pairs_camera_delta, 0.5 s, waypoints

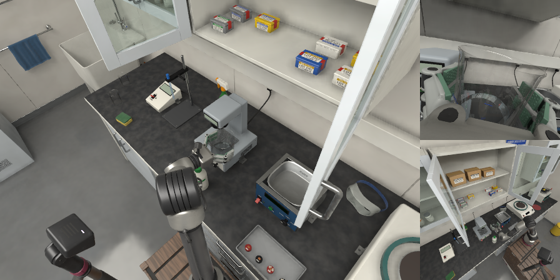R 63 15 1166, 81 -47 35, 59 68 -45, 106. Camera 1219, -10 -63 -77

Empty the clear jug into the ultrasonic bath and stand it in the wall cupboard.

position x=+127 y=+7 z=-14 rotation rx=+15.9 ry=-0.4 rz=+12.1 grip=-13
